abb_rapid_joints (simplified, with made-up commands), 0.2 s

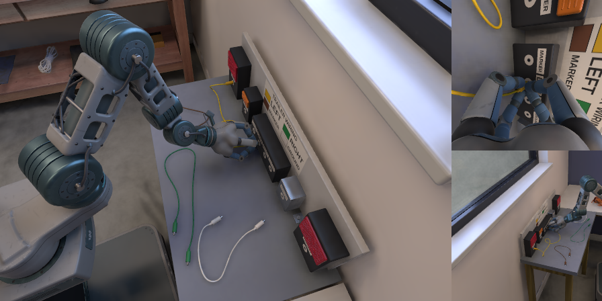R joints -18 -7 43 134 37 -43 91, 688 92 857, 84 -10 -54, 29 -75 59, 9, tips 0 -18 155, 8 0 152, 0 10 153, -17 0 156. Torso joints 589. Base. Camera 410 -312 1556, 23 49 -84, 91 -41 0
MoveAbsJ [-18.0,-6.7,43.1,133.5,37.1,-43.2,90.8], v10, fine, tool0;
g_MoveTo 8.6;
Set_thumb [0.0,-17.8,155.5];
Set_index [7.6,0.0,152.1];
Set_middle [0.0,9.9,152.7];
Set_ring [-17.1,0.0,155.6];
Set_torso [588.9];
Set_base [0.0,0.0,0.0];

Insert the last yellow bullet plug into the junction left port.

MoveAbsJ [-17.6,-6.9,43.4,132.9,36.8,-43.2,90.4], v20, fine, tool0;
g_MoveTo 0.0;
Set_thumb [0.0,1.8,144.7];
Set_index [-13.4,0.0,136.6];
Set_middle [0.0,-12.4,137.0];
Set_ring [12.3,-1.0,135.8];
Set_base [0.1,0.0,0.0];
